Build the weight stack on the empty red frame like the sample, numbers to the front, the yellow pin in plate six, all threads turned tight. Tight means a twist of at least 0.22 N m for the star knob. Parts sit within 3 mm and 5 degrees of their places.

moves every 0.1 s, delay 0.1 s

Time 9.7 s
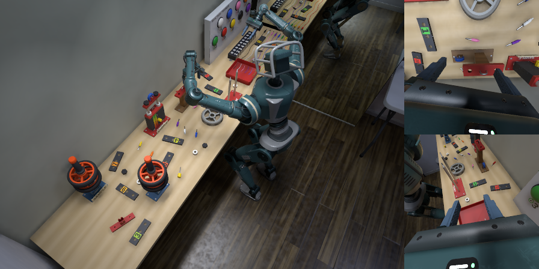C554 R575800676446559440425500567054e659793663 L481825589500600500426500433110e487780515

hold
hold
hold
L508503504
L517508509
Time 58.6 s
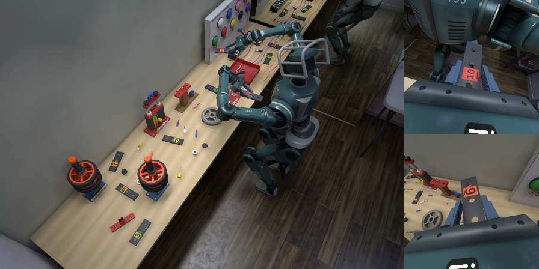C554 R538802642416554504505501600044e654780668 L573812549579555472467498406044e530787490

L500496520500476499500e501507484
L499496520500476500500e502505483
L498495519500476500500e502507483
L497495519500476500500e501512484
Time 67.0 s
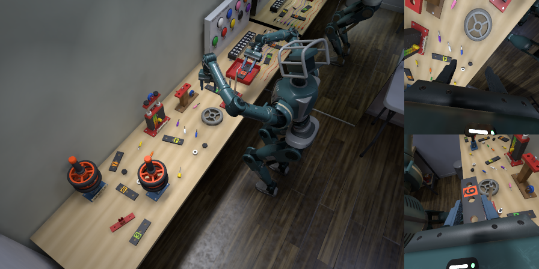C554 R568805594455555430416501555044e654794672 L506797542497600492597500474066e541766483

hold
L499500500
hold
L500500500
hold
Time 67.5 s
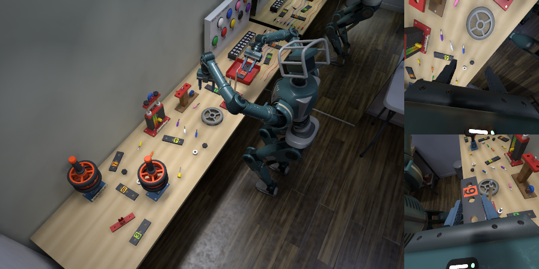C554 R568805594455555430416501555044e654794672 L504796542497600491597501474066e542764485

R499499500
R499499499
hold
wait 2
R496499502
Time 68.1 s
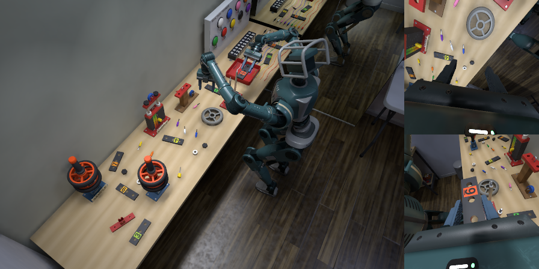C554 R567805594455555430416501555044e653794672 L504796542497600491597501474066e542764485

R487500504499500500500
R479501506
R473502508499500501500
R472502508498500501500
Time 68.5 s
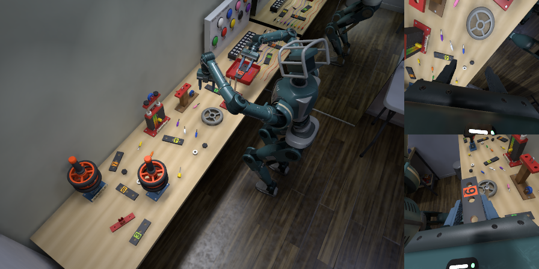C554 R560806596455555429416502555044e647795671 L504796542497600491597501474066e542764485

R475504507
R482508506
R492515503
R498517501
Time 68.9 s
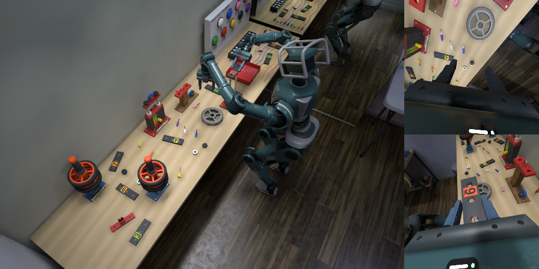C554 R550810599455554429416502555044e641798670 L504796542497600491597501474066e542764485

R500515500
R501513500
R501513500
R500518500
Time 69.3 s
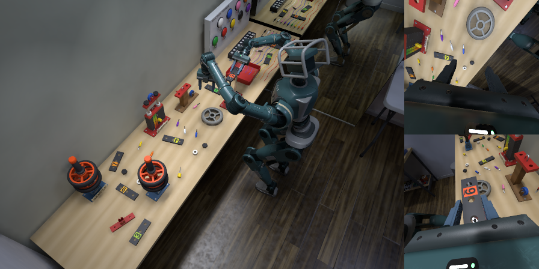C554 R550816599455554429416502555044e642801670 L504796542497600491597501474066e542764485

R500526500
R500534501
R500538501
R500540501
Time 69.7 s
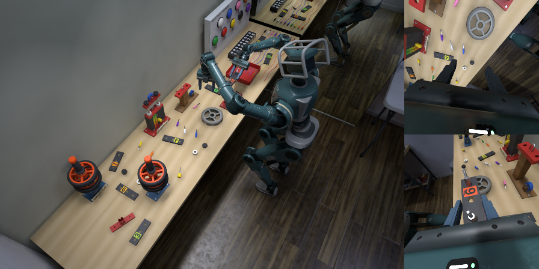C554 R551830599455553429416502555044e643809671 L504796542497600491597501474066e542764485

R499541501
R500541500
R500541500
R500539500
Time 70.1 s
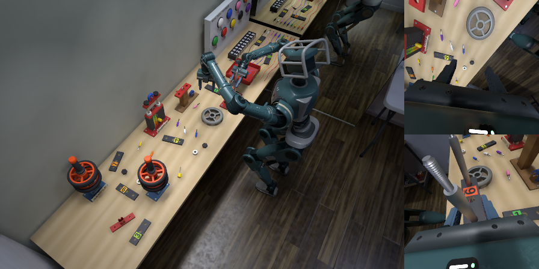C554 R551848599455554429416502555044e643818671 L504796542497600491597501474066e542764485

R500535500
R500528500
R500519500
R501511500
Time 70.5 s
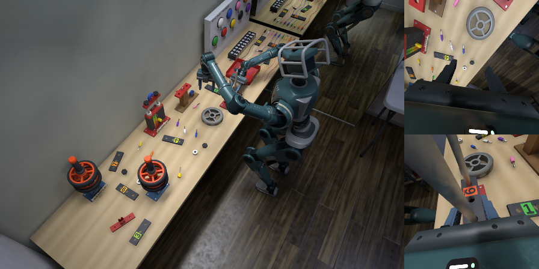C554 R551863598455554429416502555044e643825670 L504796542497600491597501474066e542764485

R501508500
R500506500
hold
R500498500499500501500
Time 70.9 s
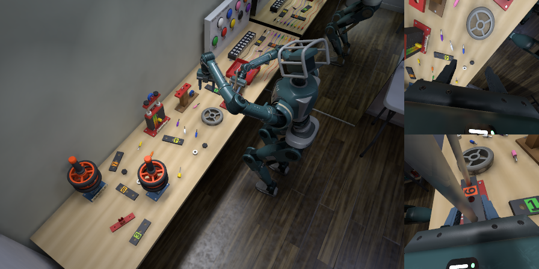C554 R551867598455554429416502555044e643827669 L504796542497600491597501474066e542764485

R501498500
hold
R500499499500500500518
R500499500
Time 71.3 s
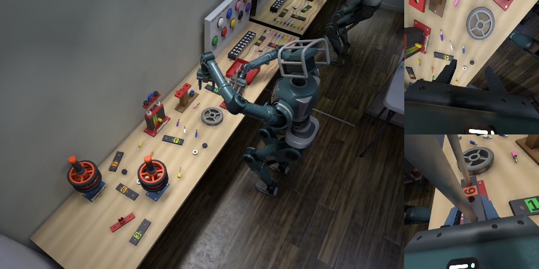C554 R551867598454553429416502555044e644827669 L504796542497600491597501474066e542764485

R501499501500500500521
hold
hold
hold
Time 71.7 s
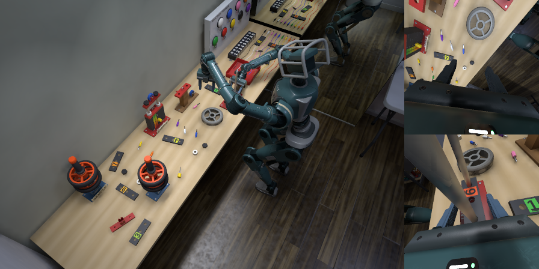C554 R551866598454553429416502555066e644827669 L504796542497600491597501474066e542764485

R502497503
R505491508
R509486513
R512483517
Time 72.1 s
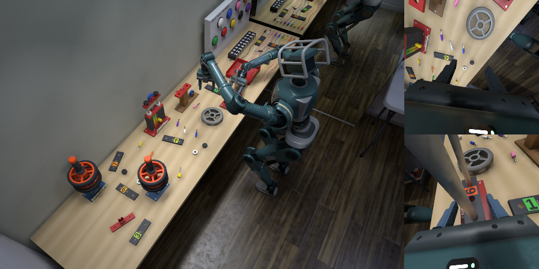C554 R553864601454553429416502555066e647825671 L504796542497600491597501474066e542764485

R516483523
R521486530
R527491536
R531494542
